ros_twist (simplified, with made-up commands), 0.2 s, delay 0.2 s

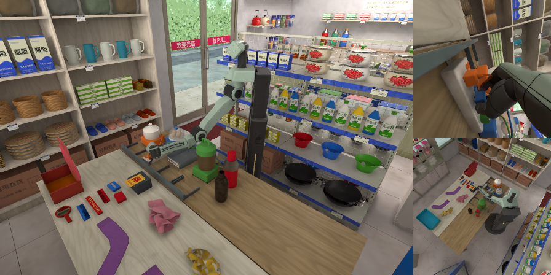R 661 190 59, -16 -68 -72, 82 -50 29, 15, tips 14 32 148, 21 77 150, 8 54 75, -13 51 67. Base. Camera 72 1627 1043, 11 -86 -49, -99 -12 -1

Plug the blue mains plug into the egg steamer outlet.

twist: {linear: {x: 0.000, y: 0.000, z: -0.008}, angular: {x: 0.00, y: 0.00, z: 0.00}}
gripper: {position: 0.001}
thumb: {thumb_x: 0.000, thumb_y: 0.000, thumb_z: 0.000}
index: {index_x: 0.000, index_y: 0.000, index_z: 0.000}
middle: {middle_x: 0.000, middle_y: 0.000, middle_z: 0.000}
ring: {ring_x: 0.000, ring_y: 0.000, ring_z: 0.000}
cmd_vel: {linear: {x: 0.000, y: 0.000}, angular: {z: 0.00}}
